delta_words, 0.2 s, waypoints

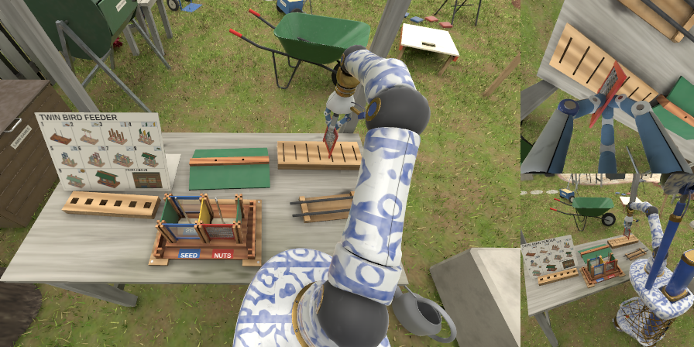R 263 594 639, 1 100 1, -100 1 -9, 0, tips 0 -10 147, 5 4 146, -6 4 146. Base. Head 0 54. Camera 1594, 0 81 59, 100 0 0

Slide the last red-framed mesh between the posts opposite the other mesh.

R left 46 up 16 near 32 tipnear 1 ccw 10 open 10t500518490i481487485m520488485 B500500500 E500500
